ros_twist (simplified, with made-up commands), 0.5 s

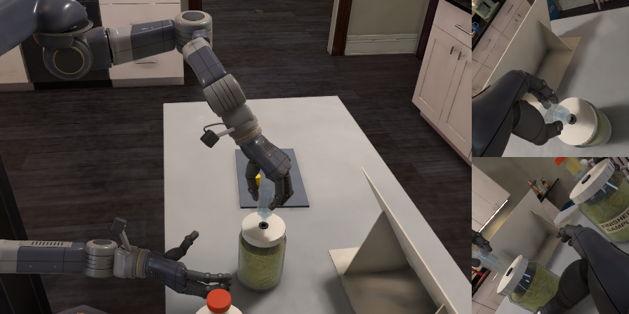R 503 41 137, 64 77 -4, 77 -64 0, 96, tips 15 -26 115, 21 120 115, 4 121 116, -13 120 113, -28 114 95. L 587 139 241, 0 0 -100, -99 17 0, 26, tips 15 -25 124, 24 -65 125, 6 -66 125, -10 -42 56, -22 -42 51. Base. Camera 766 -584 856, -27 78 -57, 94 34 2

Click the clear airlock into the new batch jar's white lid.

right_twist: {linear: {x: 0.000, y: 0.000, z: 0.000}, angular: {x: 0.00, y: 0.00, z: 0.00}}
right_gripper: {position: 0.096}
right_thumb: {thumb_x: 0.000, thumb_y: 0.000, thumb_z: 0.000}
right_index: {index_x: 0.000, index_y: 0.000, index_z: 0.000}
right_middle: {middle_x: 0.000, middle_y: 0.000, middle_z: 0.000}
right_ring: {ring_x: 0.000, ring_y: 0.000, ring_z: 0.000}
right_little: {little_x: 0.000, little_y: 0.000, little_z: 0.000}
left_twist: {linear: {x: -0.001, y: -0.002, z: -0.028}, angular: {x: 0.01, y: 0.00, z: 0.00}}
left_gripper: {position: 0.011}
left_thumb: {thumb_x: 0.003, thumb_y: -0.001, thumb_z: 0.001}
left_index: {index_x: 0.000, index_y: 0.000, index_z: 0.000}
left_middle: {middle_x: 0.000, middle_y: 0.000, middle_z: 0.000}
left_ring: {ring_x: 0.000, ring_y: 0.000, ring_z: 0.000}
left_little: {little_x: 0.000, little_y: 0.000, little_z: 0.000}
cmd_vel: {linear: {x: 0.000, y: 0.000}, angular: {z: 0.000}}
